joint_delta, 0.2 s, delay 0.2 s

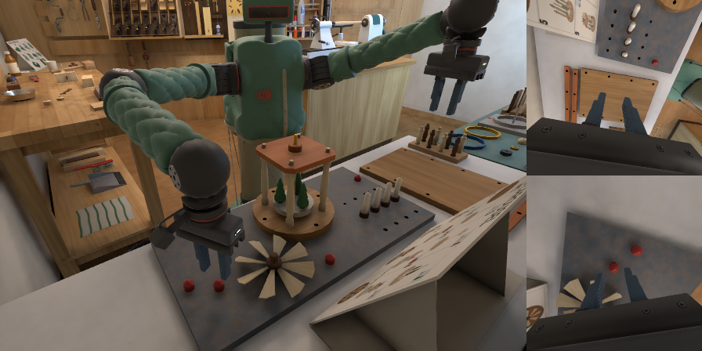R joints 102 34 -105 62 -78 87 -115, 1006 -332 875, 0 0 -100, -63 -77 0, 35. L joints 124 43 -110 92 114 -93 -24, 816 252 1070, 0 0 -100, -93 -35 0, 31. Torso joints 471. Camera 1395 -320 1287, -85 18 -50, 22 98 -2

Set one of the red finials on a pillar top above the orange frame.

R498500500501499498500500
